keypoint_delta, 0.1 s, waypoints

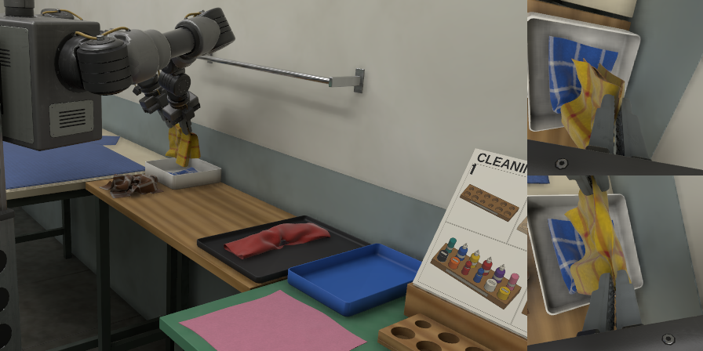R -227 412 1953, 12 82 56, 69 -48 54, 4. L -291 410 2036, 42 88 24, 69 -48 54, 5. Base. Camera 598, 1 27 96, 100 -5 0

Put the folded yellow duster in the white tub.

R536528528521485518512485512 L532528526514485515523485521 B500500500
